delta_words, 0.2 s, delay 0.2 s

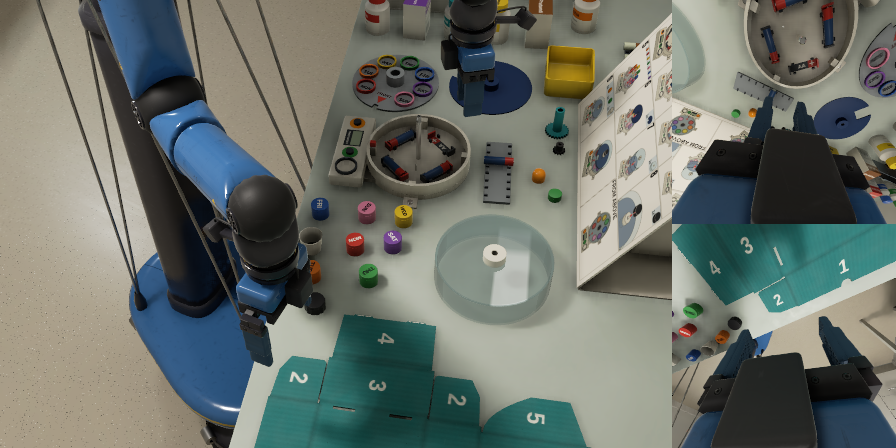R -121 970 692, 0 100 0, -45 0 -89, 94. L 165 983 1133, 2 100 -3, -13 4 99, 32. Base. Camera 1113, -4 75 66, 100 5 0

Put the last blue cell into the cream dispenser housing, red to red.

R right 0 L right 52 down 47 near 18 tipaway 2 cw 13 B500500500
